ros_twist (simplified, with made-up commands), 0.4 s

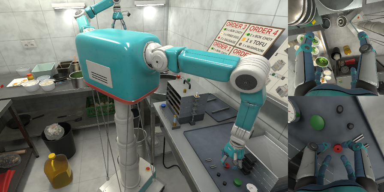R 107 -628 47, 0 0 -100, 50 86 0, 41, tips 0 -27 123, 27 0 123, 0 27 123, -27 0 123. L 396 416 536, 0 0 -100, 0 -100 0, 126, tips 0 73 123, 73 0 123, 0 -73 123, -73 0 123. Base. Camera -541 -649 746, 65 56 -52, 65 -76 -2

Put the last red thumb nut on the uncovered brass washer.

right_twist: {linear: {x: 0.005, y: 0.003, z: -0.007}, angular: {x: 0.00, y: 0.00, z: 0.00}}
right_gripper: {position: 0.041}
right_thumb: {thumb_x: 0.000, thumb_y: 0.000, thumb_z: 0.000}
right_index: {index_x: 0.000, index_y: 0.000, index_z: 0.000}
right_middle: {middle_x: 0.000, middle_y: 0.000, middle_z: 0.000}
right_ring: {ring_x: 0.000, ring_y: 0.000, ring_z: 0.000}
left_twist: {linear: {x: 0.000, y: 0.000, z: 0.000}, angular: {x: 0.00, y: 0.00, z: 0.00}}
left_gripper: {position: 0.126}
left_thumb: {thumb_x: 0.000, thumb_y: 0.000, thumb_z: 0.000}
left_index: {index_x: 0.000, index_y: 0.000, index_z: 0.000}
left_middle: {middle_x: 0.000, middle_y: 0.000, middle_z: 0.000}
left_ring: {ring_x: 0.000, ring_y: 0.000, ring_z: 0.000}
cmd_vel: {linear: {x: 0.000, y: 0.000}, angular: {z: 0.000}}
